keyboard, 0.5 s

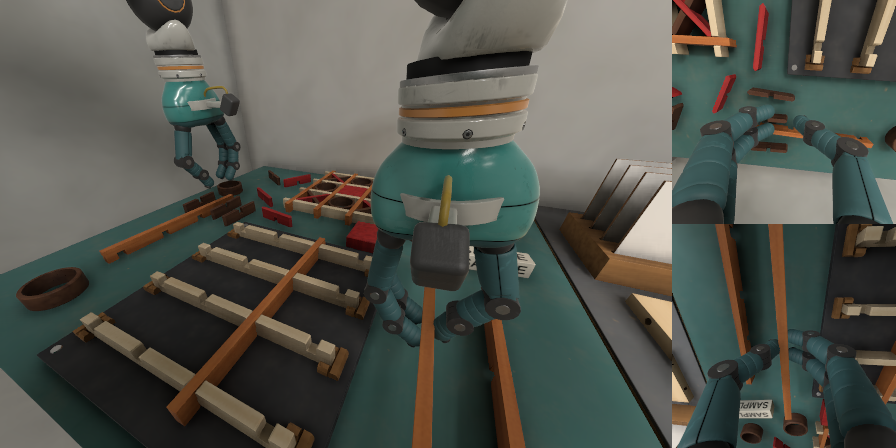R 77 170 131, 9 100 -3, -93 9 36, 3, tips 0 -11 145, 12 9 146, -12 9 146. L -217 138 416, 2 100 7, -40 7 -91, 20, tips 0 19 145, 12 -18 147, -12 -18 147. Base. Head 10 30. Camera 1060, 0 50 87, 100 0 0

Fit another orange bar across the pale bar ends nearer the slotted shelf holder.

R> a76 f1 w33 i2 e3 j4 x3
